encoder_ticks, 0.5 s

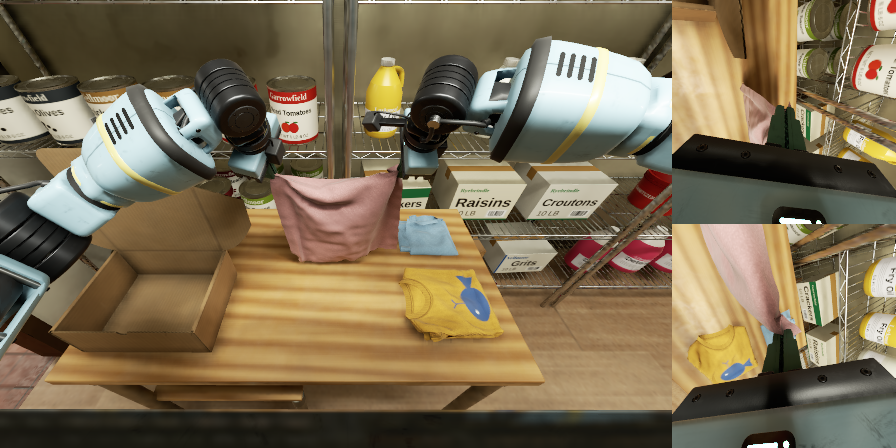R joints 115 32 -98 97 -106 75 -22, 570 -139 1146, 51 0 -86, 86 -1 51, 2. L joints 88 28 -62 97 53 -98 132, 570 139 1143, 52 1 -85, 82 -27 50, 2. Torso joints 510. Base. Head 0 44. Camera 105 0 1439, 72 0 -69, 0 -100 0
3352,2409,930,3147,847,2905,1801,2,3045,2361,1342,3151,2650,932,3547,2,510,0,0,2048,2049,2548

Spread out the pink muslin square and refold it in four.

3347,2423,893,3237,812,2919,1888,5,3011,2386,1315,3239,2635,905,3613,5,510,0,0,2048,2049,2548
